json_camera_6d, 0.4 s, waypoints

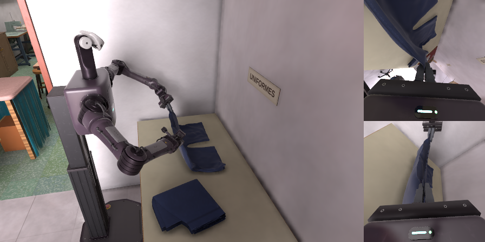R -19 93 1424, 12 -11 99, 62 -77 -16, 4. L -78 -72 1702, 43 77 -47, 68 -62 -40, 3. Base. Camera 1033, -1 -86 -52
{"right": {"position": [-0.019, 0.093, 1.424], "rotation": [-0.773, -0.633, 0.025, 0.623, -0.767, -0.157], "gripper": 0.004}, "left": {"position": [-0.078, -0.072, 1.702], "rotation": [0.595, 0.147, 0.791, 0.678, -0.619, -0.395], "gripper": 0.003}, "base": [0.000, 0.000, 0.000]}

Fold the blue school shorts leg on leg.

{"right": {"position": [-0.074, 0.154, 1.447], "rotation": [-0.906, -0.420, 0.046, 0.416, -0.906, -0.076], "gripper": 0.005}, "left": {"position": [-0.134, -0.014, 1.726], "rotation": [0.752, 0.000, 0.659, 0.536, -0.582, -0.612], "gripper": 0.000}, "base": [0.000, 0.000, 0.000]}
